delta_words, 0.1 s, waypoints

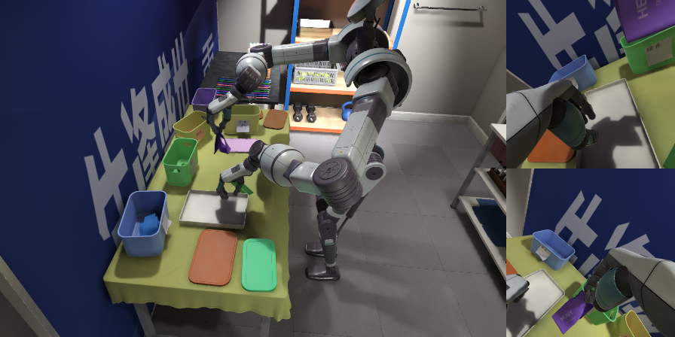R -133 769 1223, -10 99 1, -97 -10 -21, 0, tips 23 50 152, 30 67 155, 6 58 153. L -74 1002 1071, -6 100 0, 97 6 24, 23, tips 21 -36 153, 30 -79 154, 6 -79 154. Base. Camera 1125, 2 63 78, 100 -2 0

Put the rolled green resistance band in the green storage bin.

R left 15 up 3 away 66 tipright 1t506546473i498467482m501485491 L right 13 down 20 away 59 tipaway 0 open 1t501501500i500500500m500500500 B500500500
